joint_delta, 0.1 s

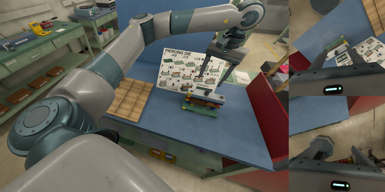R joints 68 54 -50 133 -84 115 -104, 439 -284 233, 0 0 -100, 0 -100 0, 128. L joints 97 24 -82 90 -84 101 -116, 637 95 286, 0 0 -100, 4 100 0, 84. Torso joints 734. Base. Head 42 48. Camera 114 51 637, 49 45 -75, 67 -74 0

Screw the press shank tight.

done
